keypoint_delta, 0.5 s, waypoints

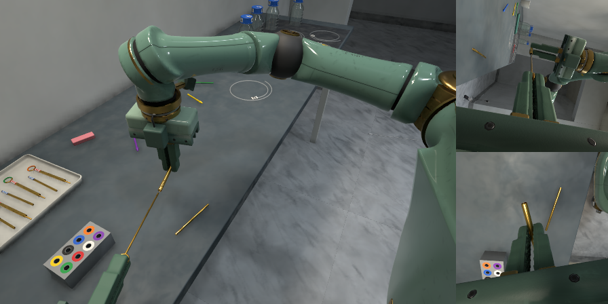R -110 381 405, 0 100 2, 98 1 -20, 6. L -154 389 202, 15 1 99, 0 -100 1, 2. Camera 517, 0 66 75, 100 0 0

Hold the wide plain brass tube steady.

R500500500506500499494500501 L502499509500505501500496501
